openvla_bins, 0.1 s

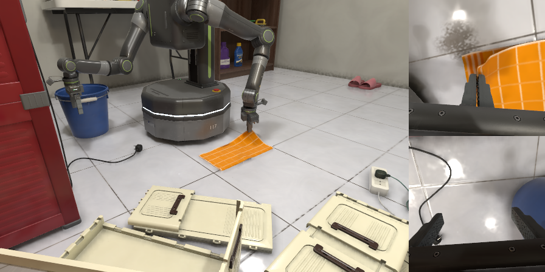R -626 -136 1266, 1 90 43, -61 -33 72, 110. L 243 -36 1385, 9 77 63, 34 57 -74, 2. Camera 634, -1 -91 -42

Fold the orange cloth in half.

128 128 128 128 128 128 255 129 135 137 120 123 127 0
